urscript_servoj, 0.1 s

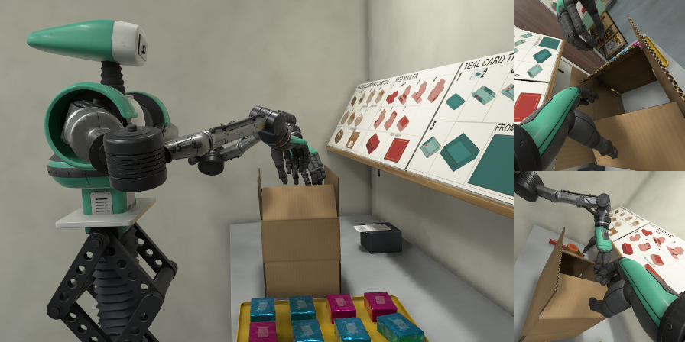R joints 69 60 -66 114 101 -44 -20, 461 -72 337, 12 33 -94, 42 84 35, 34, tips 15 23 124, 21 71 125, 4 72 126, -12 72 121, -27 73 110. L joints 51 33 -37 95 72 -81 -37, 521 101 279, 14 2 -99, -27 96 -2, 96, tips 15 12 123, 21 -106 124, 4 -106 126, -12 -107 122, -28 -105 102. Torso joints 367. Base. Camera 366 -1170 503, 1 99 -14, 100 -2 -6
servoj([1.2053, 1.0544, -1.1458, 1.9846, 1.7555, -0.7609, -0.3433]) # right
rq_move(165) # right
set_thumb([0.015, 0.023, 0.124]) # right
set_index([0.021, 0.071, 0.125]) # right
set_middle([0.004, 0.072, 0.126]) # right
set_ring([-0.012, 0.072, 0.121]) # right
set_little([-0.027, 0.073, 0.110]) # right
servoj([0.8866, 0.5771, -0.6409, 1.6552, 1.2577, -1.4112, -0.6489]) # left
rq_move(0) # left
set_thumb([0.015, 0.012, 0.123]) # left
set_index([0.021, -0.106, 0.124]) # left
set_middle([0.004, -0.106, 0.126]) # left
set_ring([-0.012, -0.107, 0.122]) # left
set_little([-0.028, -0.105, 0.102]) # left
set_torso([0.367])
set_base([0.000, 0.000, 0.0000])

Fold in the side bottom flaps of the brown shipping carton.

servoj([1.0850, 1.0637, -1.1062, 1.9481, 1.9396, -0.7735, -0.6874]) # right
rq_move(164) # right
set_thumb([0.016, 0.023, 0.124]) # right
servoj([0.9282, 0.5468, -0.6462, 1.6005, 1.2975, -1.4441, -0.7218]) # left
set_thumb([0.016, 0.012, 0.123]) # left
set_middle([0.004, -0.107, 0.126]) # left
set_ring([-0.013, -0.107, 0.122]) # left
set_base([0.000, 0.000, 0.0001])
